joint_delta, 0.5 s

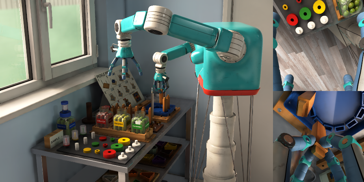R joints 10 73 -30 122 62 -87 63, 300 -423 136, -4 -9 -100, 94 -35 0, 17, tips 0 -15 122, 11 0 120, 0 16 122, -12 0 121. L joints 106 41 -92 88 -68 79 -26, 479 104 369, 0 0 -100, 0 -100 0, 126, tips 0 73 123, 73 0 123, 0 -73 123, -73 0 123. Torso joints 492. Base. Camera 346 1711 732, 5 -96 -27, -100 -5 -1

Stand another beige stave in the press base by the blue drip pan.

R498498492503486500498485t500523484i472500478m500466473r530500476 B500500500
